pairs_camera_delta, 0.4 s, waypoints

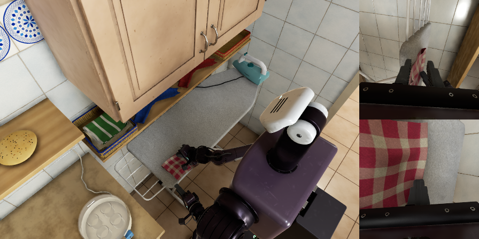R -5 192 1380, -57 9 82, -59 -73 -33, 0. L -8 348 1265, -58 -48 65, -20 -70 -69, 30. Base. Camera 2140, -2 -58 -81

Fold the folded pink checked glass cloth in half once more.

R: position x=+0 y=+2 z=+4 rotation rx=+0.2 ry=-0.3 rz=+0.3 | L: position x=+0 y=+0 z=+0 rotation rx=-0.1 ry=-0.1 rz=+0.6 grip=+1 | base forward=+0 left=+0 turn_left=+0.0
